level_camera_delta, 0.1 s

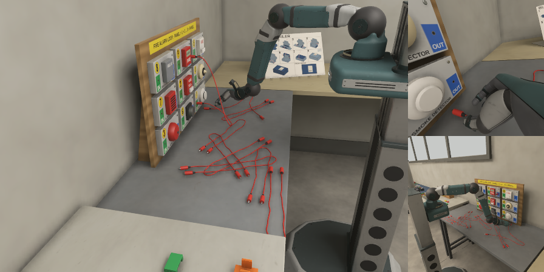R 46 598 1582, -81 59 4, 7 2 100, 14, tips 15 26 124, 15 67 126, 6 44 74. Base. Camera 1442, -2 45 89, 100 4 0

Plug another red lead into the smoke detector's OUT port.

R484505504500499500501t500500500i500500500m500500500 B500500500
